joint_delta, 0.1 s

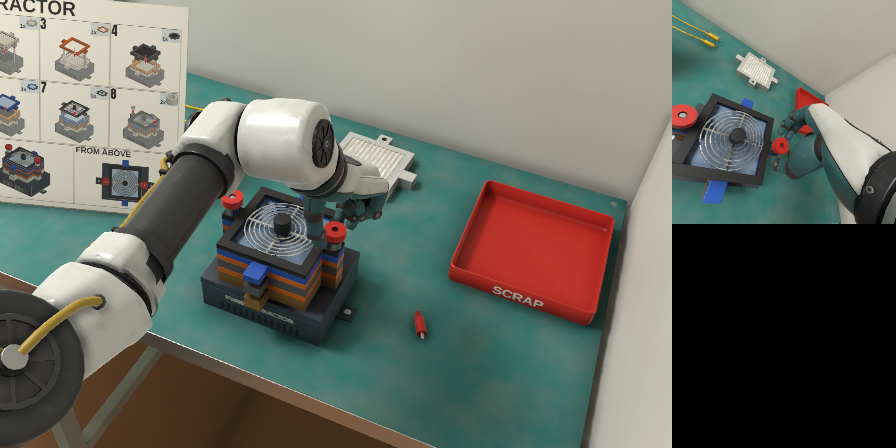R joints -1 52 95 39 -57 21, 450 -521 149, 0 0 -100, 97 -24 0, 35, tips 15 22 124, 24 71 125, 6 72 125, -10 40 62, -22 39 56. Torso joints 451. Base. Camera -126 -735 733, 68 25 -69, 39 -92 6

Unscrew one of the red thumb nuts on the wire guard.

R545404502277370740501t501500500i500500500m500500500r500500502l500500501 B500500500
